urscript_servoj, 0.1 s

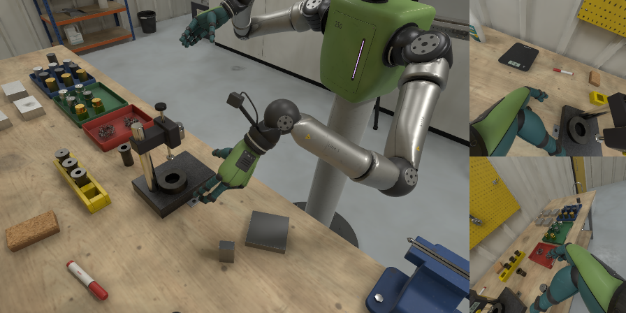R joints 49 56 -24 134 43 -93 126, 529 -245 309, 63 57 -53, 58 -80 -17, 96, tips 15 -12 123, 21 106 124, 4 106 125, -13 107 122, -28 104 102. L joints 48 33 -29 95 37 -81 97, 686 212 166, 36 -65 -67, -65 -69 32, 96, tips 15 12 123, 23 -106 124, 6 -106 125, -10 -40 66, -22 -39 60. Camera 846 680 655, -33 -67 -66, -90 44 0
servoj([0.8552, 0.9826, -0.4174, 2.3383, 0.7427, -1.6242, 2.2033]) # right
rq_move(0) # right
set_thumb([0.015, -0.012, 0.123]) # right
set_index([0.021, 0.106, 0.124]) # right
set_middle([0.004, 0.106, 0.125]) # right
set_ring([-0.013, 0.107, 0.122]) # right
set_little([-0.028, 0.104, 0.102]) # right
servoj([0.8461, 0.5781, -0.4997, 1.6533, 0.6494, -1.4136, 1.6987]) # left
rq_move(0) # left
set_thumb([0.015, 0.012, 0.123]) # left
set_index([0.023, -0.106, 0.124]) # left
set_middle([0.006, -0.106, 0.125]) # left
set_ring([-0.010, -0.040, 0.066]) # left
set_little([-0.022, -0.039, 0.060]) # left

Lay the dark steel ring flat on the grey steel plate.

servoj([0.8537, 0.9834, -0.4160, 2.3381, 0.7438, -1.6217, 2.2028]) # right
servoj([0.9133, 0.5212, -0.6576, 1.5918, 0.5420, -1.3759, 1.7000]) # left
set_middle([0.005, -0.106, 0.125]) # left
set_ring([-0.010, -0.041, 0.066]) # left
set_little([-0.021, -0.040, 0.061]) # left
